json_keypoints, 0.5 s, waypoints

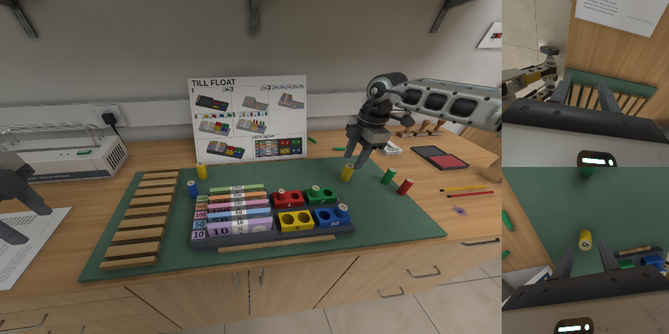R 513 -377 96, 0 0 -100, -100 1 0, 46. L 358 360 146, 0 0 -100, 100 -1 0, 48. Base. Camera 124 -11 434, 76 -10 -65, -13 -99 0
{"right": {"points": [512.9, -376.9, 215.8, 546.0, -377.4, 95.8, 480.0, -376.5, 95.7]}, "left": {"points": [358.0, 360.1, 265.9, 392.4, 359.6, 145.9, 324.1, 360.1, 145.8]}, "base": [0.0, 0.0, 0.000]}

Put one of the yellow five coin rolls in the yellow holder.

{"right": {"points": [512.5, -376.5, 189.2, 545.9, -377.1, 69.3, 480.0, -376.2, 69.1]}, "base": [-0.1, 0.0, 0.000]}
